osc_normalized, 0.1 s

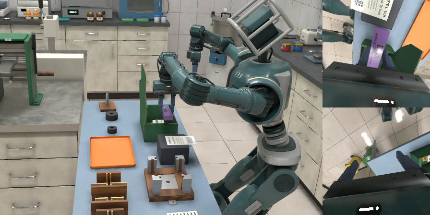R 311 -289 1038, 0 0 -100, 0 100 0, 110. L 401 139 1007, -1 1 -100, 96 29 0, 35. Base. Camera 248 1721 1656, 10 -92 -37, -99 -13 4

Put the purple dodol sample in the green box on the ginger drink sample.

[0.000, 0.000, 0.000, 0.000, 0.000, 0.000, -1.00, 0.044, -0.137, -0.024, -0.006, 0.005, -0.021, 0.44, 0.000, 0.000, 0.000]
